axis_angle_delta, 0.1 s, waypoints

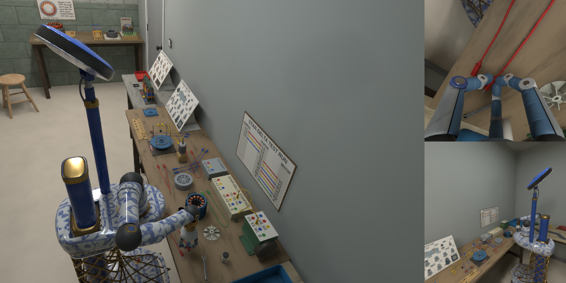R 286 -219 34, 0 -1 -100, 98 19 -1, 4, tips 0 -13 143, 5 5 141, -6 7 142. Base. Camera -45 -969 1302, 37 72 -59, 92 -38 11

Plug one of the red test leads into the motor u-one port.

position: 0.0 0.0 2.0; rotation: -0.02 0.93 0.38 0.1; gripper: 1.3; thumb: 0.0 2.1 -1.3; index: -2.0 -1.4 -1.7; middle: 2.0 -1.5 -1.8
base: 0.0 0.0 0.0
